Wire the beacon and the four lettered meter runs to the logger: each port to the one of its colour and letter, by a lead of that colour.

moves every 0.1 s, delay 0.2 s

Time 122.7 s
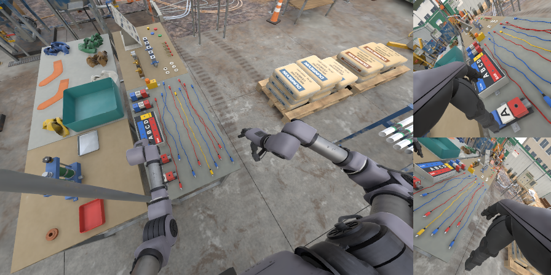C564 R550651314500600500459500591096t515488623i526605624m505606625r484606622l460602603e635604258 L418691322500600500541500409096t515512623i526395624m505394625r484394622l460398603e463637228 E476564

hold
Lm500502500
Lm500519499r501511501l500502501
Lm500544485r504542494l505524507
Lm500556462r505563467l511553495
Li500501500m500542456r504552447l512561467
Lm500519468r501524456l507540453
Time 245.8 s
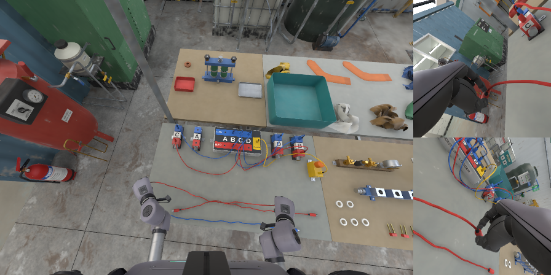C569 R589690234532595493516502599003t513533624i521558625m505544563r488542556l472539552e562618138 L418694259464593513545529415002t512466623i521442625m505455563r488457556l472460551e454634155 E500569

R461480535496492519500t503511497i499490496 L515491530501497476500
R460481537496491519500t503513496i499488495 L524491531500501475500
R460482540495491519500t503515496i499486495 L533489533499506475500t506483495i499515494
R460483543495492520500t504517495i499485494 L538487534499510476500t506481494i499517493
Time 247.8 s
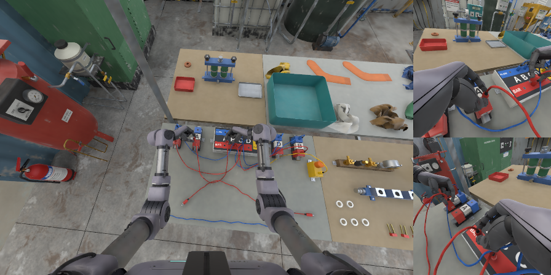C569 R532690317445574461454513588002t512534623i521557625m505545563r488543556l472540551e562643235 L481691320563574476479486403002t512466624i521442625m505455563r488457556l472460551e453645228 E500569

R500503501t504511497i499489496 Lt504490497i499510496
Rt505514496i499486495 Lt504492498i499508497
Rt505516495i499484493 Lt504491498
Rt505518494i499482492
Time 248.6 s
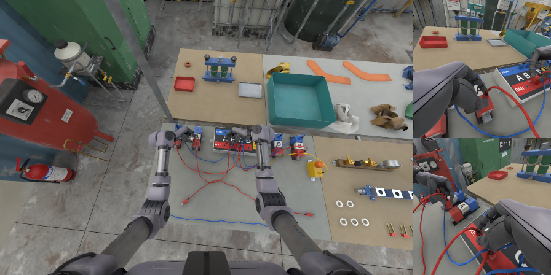C569 R533692317445574461455513588002t511534624i521557625m505545563r488543556l472540551e562643236 L481693320563574476480486403003t512467624i521442625m505455563r488457556l472460551e453645228 E500569

R497503499496500497500 L501501499502500499500
R495506498492500494500 L503503499503500497500
R493507498491500494500 L503505498504500497500
R494507499493499496500 L503505499503500498500
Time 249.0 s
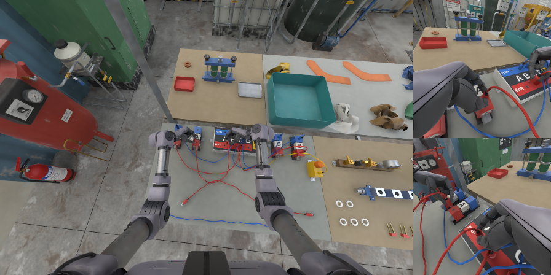C569 R532693316448574457456520588002t511534624i521557625m505545563r488543556l472540551e560642237 L482693320564573478480489403003t512467624i521442625m505455563r488457556l472460551e453645227 E500569

R497506499 L502504499
R499505500 L501504500
R499505500 L500504500
R499505500 L500505500
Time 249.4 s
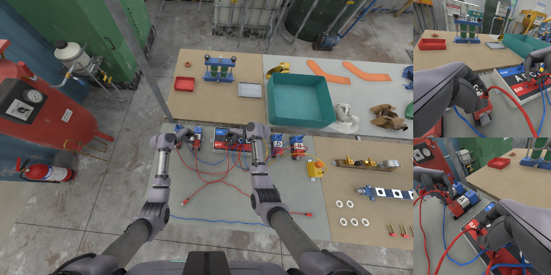C569 R531696316451573453456526586002t511534624i521557625m505545563r488543556l472540551e557642239 L483695320566573480479492402003t512467624i521442625m505455563r488457556l472460551e453646226 E500569

R499505500499500500500 L499505500
R500505499 L499505499
R500506498 L499506498t503488496i499511496
R500507497 L500507497t503486496i499513496
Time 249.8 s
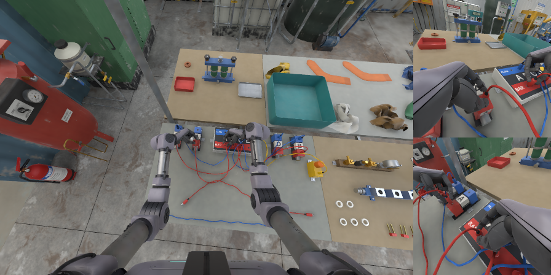C569 R531697316451573453457527586002t511534624i521557625m505545563r488543556l472540551e557642239 L483696320566573480479492402003t513467624i521442625m505455563r488457556l472460551e453646226 E500569

Lt503484495i499515495
Lt504482494i499517493
Lt504480493i499519492
Lt504478492i498520491
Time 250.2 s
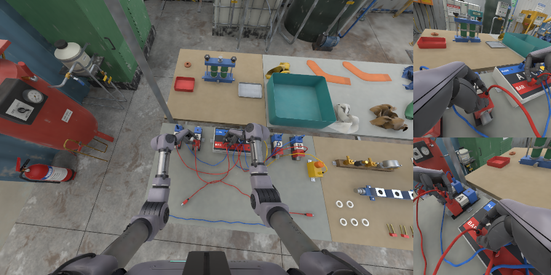C569 R531698316451574453457526586002t511534624i521557625m505545563r488543556l472540551e557642239 L483697320566573480479492402002t513467624i521443625m505455563r488457556l472460551e453646226 E500569

hold
Rt507529488i498473486 Lt506470487i498527485
R499503498498500498500t508531486i498470483 L501503497501500501500t506467485i497530483
R499505497498500497500t508532486 L501506496501500502500
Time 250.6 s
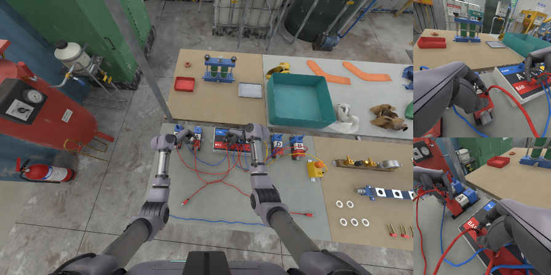C569 R531698316451574453457526586002t511534624i521556625m505545563r488543556l472540551e557642239 L483697320566573480480492402002t512466624i521443625m505455563r488457556l472460551e453646226 E500569

R499509494t509532485 L501510494t507467485
R500513492i498471483 L501513493
R500515491t510533485i498471483 L501516492i497530483
R500516490 L500517492
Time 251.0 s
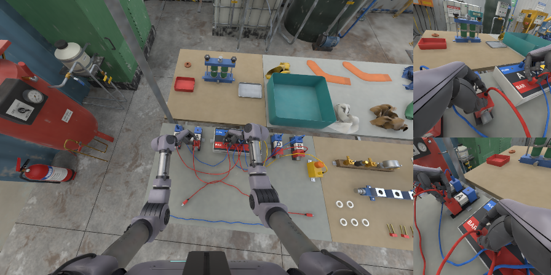C569 R530699315453575454458527587001t509534623i521555624m505545563r488543556l472540551e556642238 L483698319565574482480494402001t511465624i521444625m505455563r488457556l472460551e453646225 E500569

R501515491 L500515492
R500511493 L500511493
R501504497 L501504497
R500501499 L501501499
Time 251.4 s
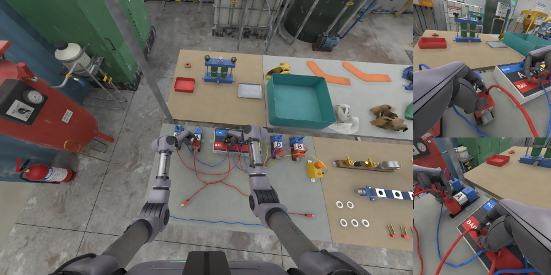C569 R530700316453575454458527587001t509534623i521555624m505545563r488543556l472540551e556642238 L483700319565574482480494402001t512465624i521443625m505455563r488457556l472460551e453646225 E500569

L501501499
hold
R501502499 L501502499
hold
